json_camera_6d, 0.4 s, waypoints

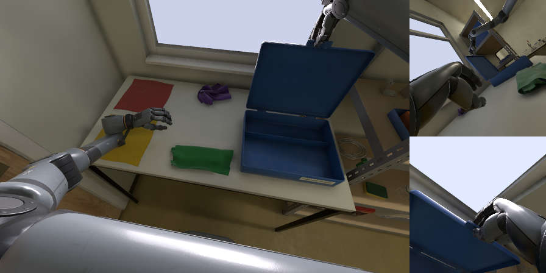R 371 -314 574, 1 51 86, 19 -85 50, 7, tips 16 39 123, 25 61 124, 6 62 125, -14 62 122. L -169 -53 767, 79 21 57, -58 54 60, 27, tips 17 -25 124, 25 -68 125, 6 -68 124, -14 -68 121. Base. Head 10 56. Camera 1476, 0 -56 -83
{"right": {"position": [0.371, -0.314, 0.574], "rotation": [-0.981, -0.163, 0.104, 0.193, -0.845, 0.498], "gripper": 0.007, "thumb": [0.016, 0.039, 0.123], "index": [0.025, 0.061, 0.124], "middle": [0.006, 0.062, 0.125], "ring": [-0.014, 0.062, 0.122]}, "left": {"position": [-0.169, -0.053, 0.767], "rotation": [0.180, 0.813, -0.553, -0.584, 0.541, 0.605], "gripper": 0.027, "thumb": [0.017, -0.025, 0.124], "index": [0.025, -0.068, 0.125], "middle": [0.006, -0.068, 0.124], "ring": [-0.014, -0.068, 0.121]}, "base": [0.000, 0.000, 0.000], "head": [0.173, 0.978]}

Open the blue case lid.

{"right": {"position": [0.373, -0.316, 0.575], "rotation": [-0.981, -0.163, 0.106, 0.194, -0.846, 0.497], "gripper": 0.023, "thumb": [0.016, 0.026, 0.123], "index": [0.026, 0.071, 0.124], "middle": [0.006, 0.072, 0.124], "ring": [-0.015, 0.071, 0.121]}, "left": {"position": [-0.168, -0.052, 0.766], "rotation": [0.180, 0.813, -0.553, -0.584, 0.541, 0.605], "gripper": 0.027, "thumb": [0.017, -0.025, 0.124], "index": [0.025, -0.069, 0.125], "middle": [0.006, -0.068, 0.124], "ring": [-0.015, -0.068, 0.121]}, "base": [-0.001, 0.000, 0.000], "head": [0.165, 0.982]}
